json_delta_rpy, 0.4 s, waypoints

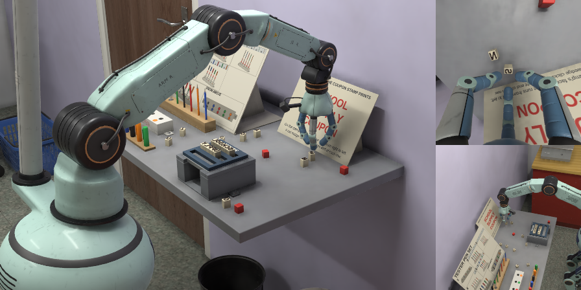R 642 33 54, -1 0 -100, 77 64 0, 27, tips 0 -22 146, 19 11 146, -18 11 146. Base. Camera -531 -1244 868, 50 75 -43, 82 -57 -4

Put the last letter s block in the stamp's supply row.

{"arm": {"position": {"x": 2.0, "y": -1.1, "z": -28.2}, "rotation": {"roll": 0.1, "pitch": -0.2, "yaw": -0.4}, "thumb": {"thumb_x": 0.0, "thumb_y": -0.1, "thumb_z": 0.0}, "index": {"index_x": -0.1, "index_y": 0.0, "index_z": -0.1}, "middle": {"middle_x": 0.5, "middle_y": -0.7, "middle_z": -0.4}}}
